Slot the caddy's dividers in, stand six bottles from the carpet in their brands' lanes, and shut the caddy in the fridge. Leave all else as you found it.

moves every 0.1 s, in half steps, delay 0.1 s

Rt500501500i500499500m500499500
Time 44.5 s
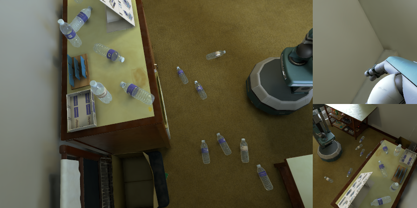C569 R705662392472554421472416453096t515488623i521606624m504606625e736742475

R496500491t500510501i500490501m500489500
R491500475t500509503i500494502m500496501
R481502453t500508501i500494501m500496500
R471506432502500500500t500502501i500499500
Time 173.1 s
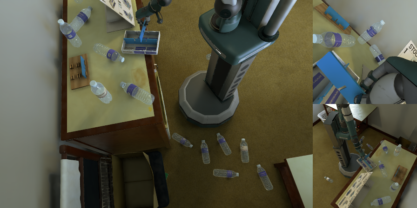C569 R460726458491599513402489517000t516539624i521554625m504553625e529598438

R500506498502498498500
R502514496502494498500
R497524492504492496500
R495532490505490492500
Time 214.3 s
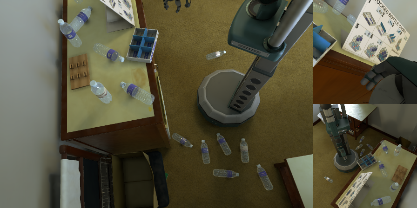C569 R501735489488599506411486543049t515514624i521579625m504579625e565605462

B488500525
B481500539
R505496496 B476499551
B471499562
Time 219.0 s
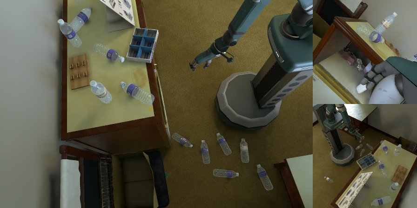C569 R535756397486599498403486481049t515514624i521579625m504579625e601627413

R500540500e500540500
R500538500e502540500
R500540500e502540500
R500542500e500542500
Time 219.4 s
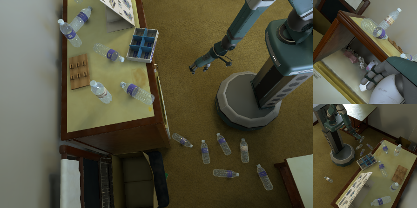C569 R535765396486599497403486481049t515514624i521579625m504579625e601636413

R500540500e500542500
R500538500e502538502
R500530500e510534503
R500518500e510522503
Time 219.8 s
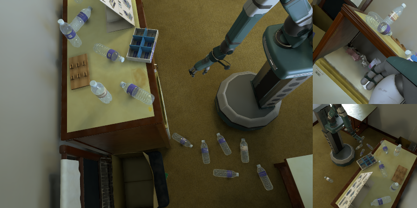C569 R535773396487599497403486481049t515514624i521579625m504579625e602644413

hold
R500500502
hold
hold
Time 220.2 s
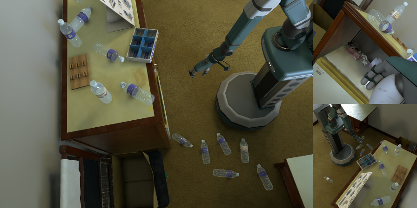C569 R535775397486599498403486481049t515514624i521579625m504579625e603645413

hold
Rt509505501i501508500m500503500
Rt537524495i502524497m500517502
Rt553546481i504548485m500543498
Rt544564463i505552476m500560485
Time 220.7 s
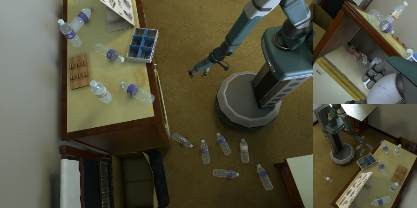C569 R535775397486599498403486481052t549533621i523603623m504597628e602645413

Rt509569454i504539476m501551480
Rt490550464
Rt484527480i500505495m501511491
Rt490507496i498494506m500502497
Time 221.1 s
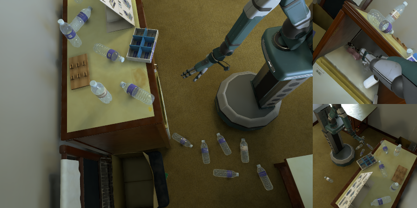C569 R535775397486599498403486481028t561602574i527641599m504648608e602645413

Rt496490508i492467524m499474513
Rt492474514i491434528m499422511
Rt482461512i493423519m501401475
Rt469454500i498441505m503425456
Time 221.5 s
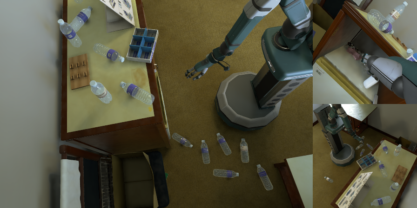C569 R535775397486599498403486481000t549581587i517581629m504574619e602645413

Rt473464494i500472497
Rt483478494m501495484
Rt493492498i500496499m500499494
Rt496496498i500494498m500500495
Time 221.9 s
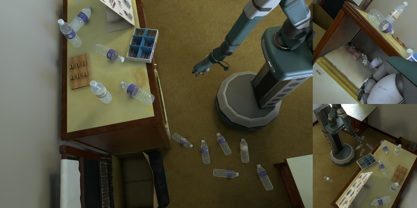C569 R535775397486599498403486481000t524547582i517553626m506544578e602645413

R494508497
R483520492500498502500
R466538484i500499500
R451554476498498504500i500499500
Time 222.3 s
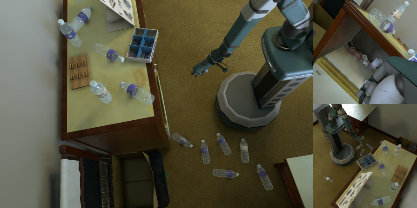C569 R531779395486599497403486480000t521544580i517548624m506543574e597649412

R440566471499496506500i500499500
R434576468499496506500i500499500
R427580464499496506500
R427580462499496506500i500501500
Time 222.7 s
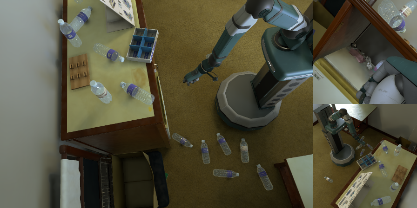C569 R517795388482598496404482478000t521544580i517547624m506543574e582666407

R427580464497496508500
R427580464497498508500
R427582464497496508500i500502501
R427582464499496508500i500502501
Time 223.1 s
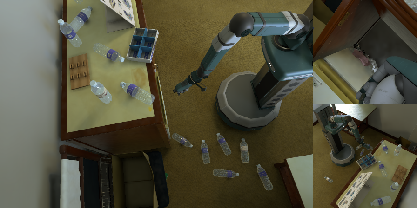C569 R501813380478597494406477476000t521544580i518546624m506543574e572687402

R427580464499498506500
R427578464497498506500
R434572468497498508500
R442564473
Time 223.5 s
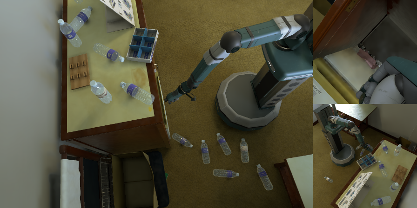C569 R485830372474596493407473474000t521544580i518548624m506543574e567711399

R457546481499498506500
R472530487
R485514492
hold
